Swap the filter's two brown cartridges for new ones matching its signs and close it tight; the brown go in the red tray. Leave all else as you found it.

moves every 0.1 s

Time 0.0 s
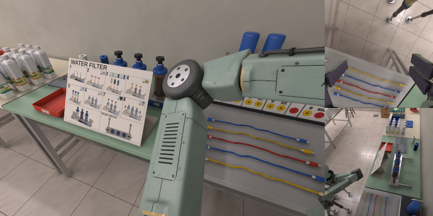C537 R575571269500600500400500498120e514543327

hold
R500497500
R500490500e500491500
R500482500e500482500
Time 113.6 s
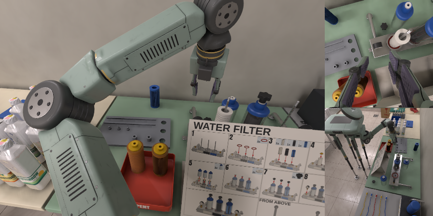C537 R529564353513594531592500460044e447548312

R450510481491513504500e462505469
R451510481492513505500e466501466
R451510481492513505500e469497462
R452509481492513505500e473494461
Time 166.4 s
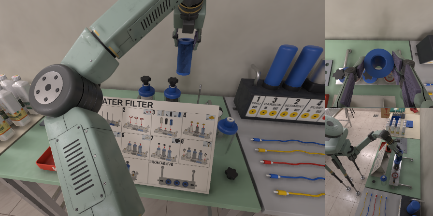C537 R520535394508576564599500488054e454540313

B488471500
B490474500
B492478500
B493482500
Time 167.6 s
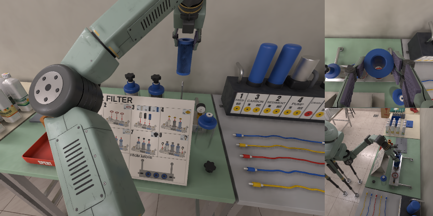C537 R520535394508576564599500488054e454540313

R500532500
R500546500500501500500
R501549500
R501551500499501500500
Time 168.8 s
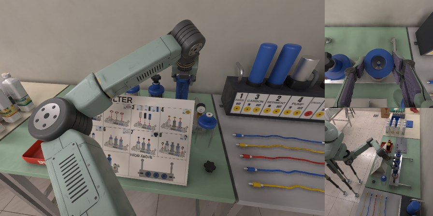C537 R520571394508577564599500487054e443559314

R500513502
R500526503
R500531502
R500531501
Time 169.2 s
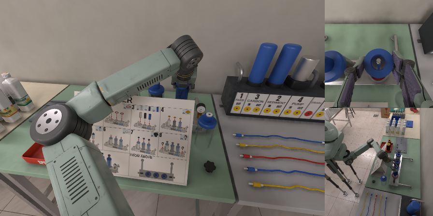C537 R520581395508576564599500487054e441564314

R500527500
R500523500
R500519499
R500514499
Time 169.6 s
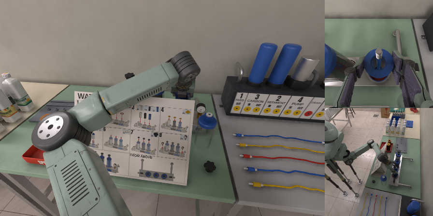C537 R520591395508577564599500487054e440569313

R500508500
R500502500
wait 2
R500501500500500500513
hold
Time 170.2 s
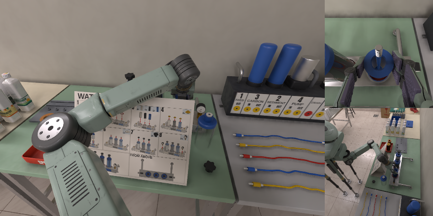C537 R520592395508576564599500487055e439570313

hold
hold
hold
hold
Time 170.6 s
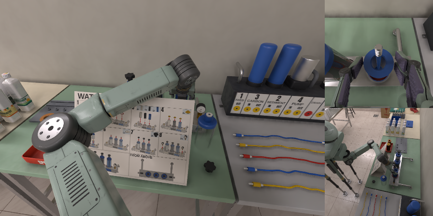C537 R520592395508576564599500487067e439570313

R500491500
R500476501
R499461500
R497451499499500500500
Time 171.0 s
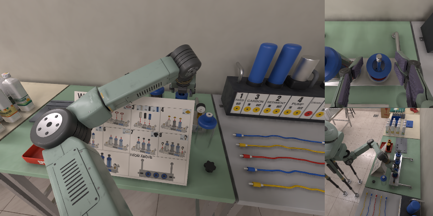C537 R520583395508576564599500487067e440565313

R491449498498500500500
R482452496497500501500
R471459494495500501477
R461468491494500501500e491489488
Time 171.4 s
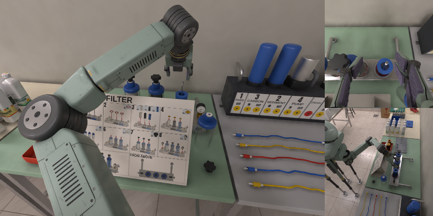C537 R513563393508579560599500487067e441555311

R454480490493500501500
R448489489491499501500
R448495489491499501500
R447497488491500502500
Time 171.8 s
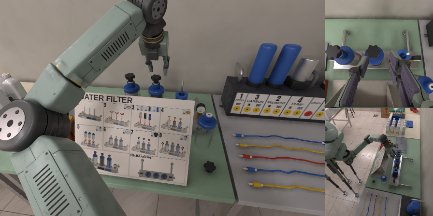C537 R492557388507586550599499488044e435554304

R448498488491500502500e485494478
R448497488491500501500e487488476
R447496488491500501500
R446496488491500502500
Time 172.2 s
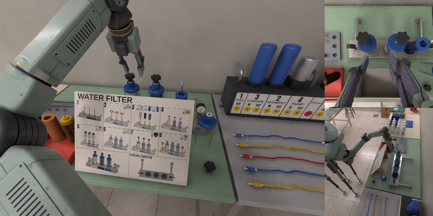C537 R469555383506592539599499487044e429550295

R448497489491499502500
R448497488491499502500e497485484
R448497488491500502500e499484485
R448496488492500502500
